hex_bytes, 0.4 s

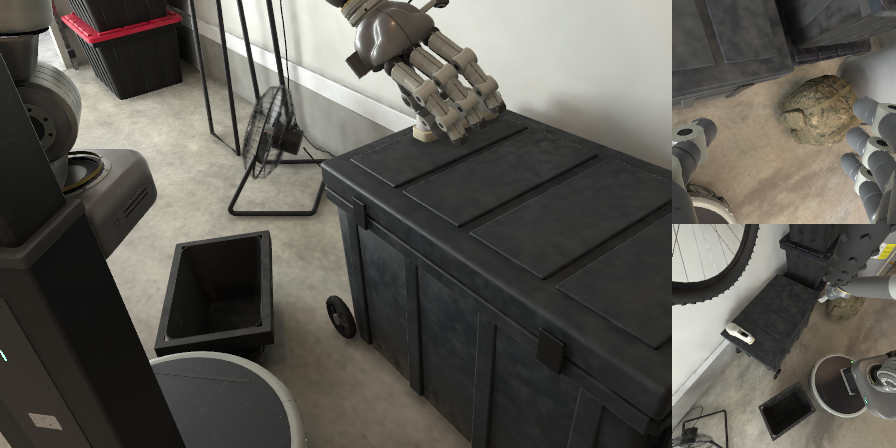R 124 332 704, 56 76 -33, 16 -49 -86, 123, tips 0 -76 177, 30 71 178, 0 71 178, -30 71 178. Camera 1273, -6 57 82, 99 10 0

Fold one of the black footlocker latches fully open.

98288FAC680A91848947E80084980A8007EC7F78007EC7F88007EC7F8
